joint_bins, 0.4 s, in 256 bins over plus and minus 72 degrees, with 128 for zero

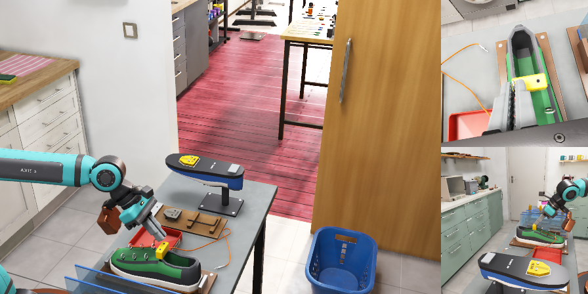R joints -32 -24 121 -17 48 -153, 493 218 1000, 60 13 -79, 22 -98 1, 5. Camera 1139 -560 1851, -44 75 -50, 86 50 0

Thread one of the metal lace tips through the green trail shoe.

133 138 116 141 153 119 0
